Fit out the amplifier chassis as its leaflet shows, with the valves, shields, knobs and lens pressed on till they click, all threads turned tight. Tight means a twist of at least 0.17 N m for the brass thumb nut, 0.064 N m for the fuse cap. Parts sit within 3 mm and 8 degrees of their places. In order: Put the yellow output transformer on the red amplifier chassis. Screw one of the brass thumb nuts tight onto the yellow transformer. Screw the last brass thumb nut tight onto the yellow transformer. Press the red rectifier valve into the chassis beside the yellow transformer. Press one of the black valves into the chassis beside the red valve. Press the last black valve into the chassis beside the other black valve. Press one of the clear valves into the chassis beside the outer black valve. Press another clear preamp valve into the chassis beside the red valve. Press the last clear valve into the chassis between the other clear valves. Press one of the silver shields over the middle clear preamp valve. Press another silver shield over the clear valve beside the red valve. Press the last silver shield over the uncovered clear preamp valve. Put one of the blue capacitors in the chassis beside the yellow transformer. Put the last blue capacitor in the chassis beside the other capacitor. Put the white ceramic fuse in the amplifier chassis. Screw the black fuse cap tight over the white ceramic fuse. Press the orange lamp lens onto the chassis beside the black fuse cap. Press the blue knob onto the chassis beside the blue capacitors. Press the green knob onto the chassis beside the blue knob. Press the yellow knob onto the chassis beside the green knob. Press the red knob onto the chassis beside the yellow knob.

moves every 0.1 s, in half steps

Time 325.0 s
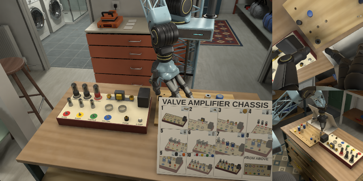C538 R527638419504600496572494431048t500463676i530625657m500535678r470625657e501494505

R520574498
R503564500
R500544500
R500522500
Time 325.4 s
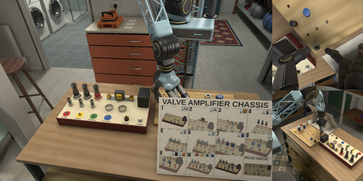C538 R528649419504600496572494431048t500463676i530625657m500535678r470625657e501500498

hold
R503504500
hold
hold
hold
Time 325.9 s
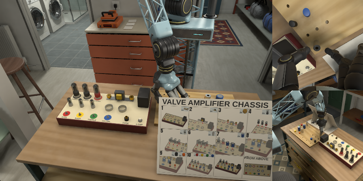C538 R528650419504600495572494431048t500463676i530625657m500535678r470625657e501500498

R501514498t500501500m500499500
R500524500t500505500m500495500
R502532501t500508500m500492500
R502532501t500510500m500490500e469520506
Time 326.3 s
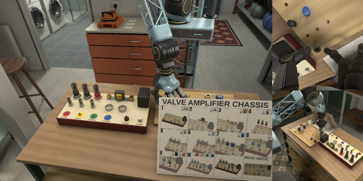C538 R528653419504600495572494431040t500467676i530625657m500530678r470625657e501502496

R503528500t500511500m500489500e468520508
R501522498t500502500m500496499r500499501e474512510
R501512498t500512496i500495504m500481493r500495504e480504512
Rt500523490i500493506m500465483r500493506e479502517
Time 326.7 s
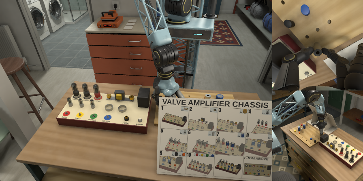C538 R528657419504600495572494431023t500475675i530624658m500521677r470624658e500505494

Rt500531485i500492506m500456475r500493506
Ri500492506m500458477r500492506
Rt500530486i500492506r500492506
R503500500i500492505m500458476r500492506
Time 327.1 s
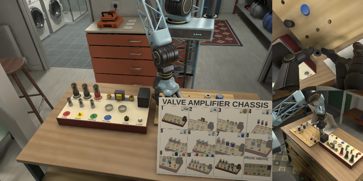C538 R528657419504600495572494431020t500477674i530614666m500520676r470614666e500505494

R501484498i500492505r500492505
R501464498i500492505r500492505
R501438498i500492505r500493504
R500422500i500492505r500493504
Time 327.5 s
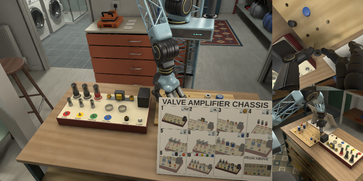C538 R528650419504600495572494431020t500477674i530604672m500520676r470604672e500500498

R493408499i500492504
R478408503501502498500
R448424504r500497501
R420448508e445492572
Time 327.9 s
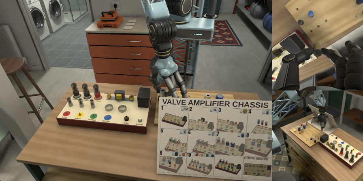C538 R522631420505600495571493430020t500477674i530596676m500520676r470599675e500491510

R401472508i500498501r500497501
R396488509r500497501
R394496510
R394498510
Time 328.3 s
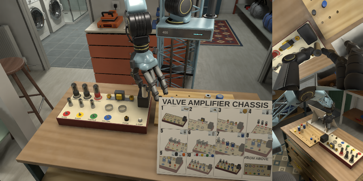C538 R501626423505600495572493430020t500477674i530595676m500520676r470595676e491492519

R393500512e441528548
R394500510e440532547
R394498510
R396496509
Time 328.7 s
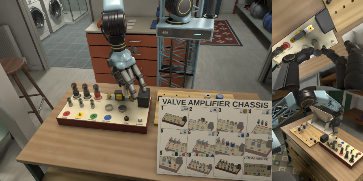C538 R478625425505600495571493430020t500477674i530594677m500520676r470595676e483496526

R397498510
R394498510
R393498512e449544531
R394498510e449546528
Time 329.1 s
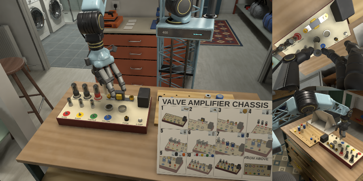C538 R455624428505600495571493430020t500477674i530594677m500520676r470595676e475502530

R396498512e453548524
R397498510e457548519
R397500510e458554515
R401504508e458556508
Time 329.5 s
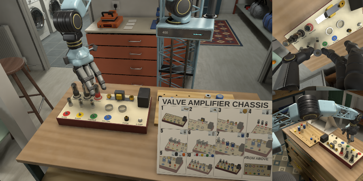C538 R432623431506600495571493430020t500477674i530594677m500520676r470595676e468510533

R428528507
R458548505
R484546500
R498530499
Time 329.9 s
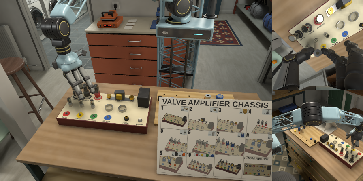C538 R421630432506600495571493430020t500477674i530594677m500520676r470595676e464517532

R504518498
R504512498
R504508498
hold
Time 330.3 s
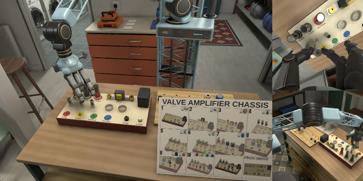C538 R421633432505600495571493430020t500477674i530594677m500520676r470595676e464518532

hold
hold
hold
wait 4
R504510501502498501500
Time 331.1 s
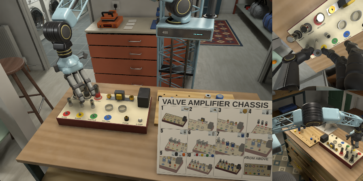C538 R421633432505600495571493430020t500477674i530594677m500520676r470595676e464518532

R504520501
R504532498500500503500
R503538500
R503540500
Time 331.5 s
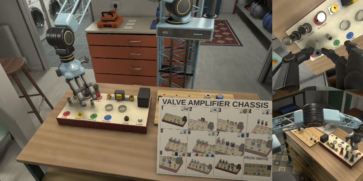C538 R421640432504600496572494431020t500477674i530594677m500520676r470595676e463520530

R502540501
R501536498
R503532500e478540503
R503526500
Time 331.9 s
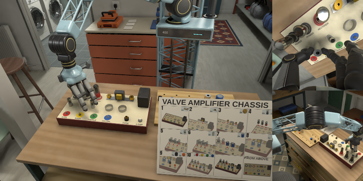C538 R421647432504600496572494431020t500477674i530594677m500520676r470595676e462524529

R502524501
R503522500
R504522498
R504528498
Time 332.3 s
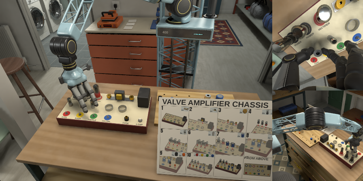C538 R421649432503600495572494430020t500477674i530594677m500520676r470595676e461526529

R503530500
R503520500
R504510498
R504508498
